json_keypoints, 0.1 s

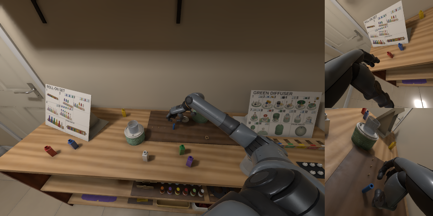R 580 -339 75, 2 3 -100, 65 76 4, 13, tips 17 26 107, 26 67 109, 6 44 75, -13 40 67. L 427 428 291, -1 1 -100, -100 0 1, 96, tips 17 13 122, 29 -106 123, 6 -107 125, -18 -107 121. Base. Head -25 38. Camera 128 -37 612, 71 -33 -62, -43 -90 0
{"right": {"points": [577.3, -343.0, 194.6, 569.4, -351.7, 74.0, 591.0, -326.5, 75.3], "thumb": [16.9, 25.6, 107.0], "index": [25.8, 66.7, 109.1], "middle": [5.6, 43.9, 75.0], "ring": [-13.1, 40.2, 67.1]}, "left": {"points": [427.3, 426.6, 411.3, 368.7, 427.8, 291.6, 484.7, 427.8, 291.0], "thumb": [16.9, 12.7, 121.9], "index": [29.1, -106.0, 123.5], "middle": [5.6, -106.9, 124.6], "ring": [-18.0, -107.0, 121.0]}, "base": [0.0, 0.0, 0.000], "head": [-0.440, 0.667]}

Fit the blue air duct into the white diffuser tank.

{"right": {"points": [572.2, -339.7, 175.4, 564.3, -348.3, 54.8, 585.7, -323.3, 56.1], "thumb": [16.8, 25.4, 107.1], "index": [25.6, 66.7, 109.0], "middle": [5.6, 43.9, 75.1], "ring": [-13.1, 40.2, 66.6]}, "left": {"points": [427.4, 426.7, 411.3, 368.8, 427.9, 291.6, 484.8, 427.9, 291.0]}, "head": [-0.438, 0.667]}
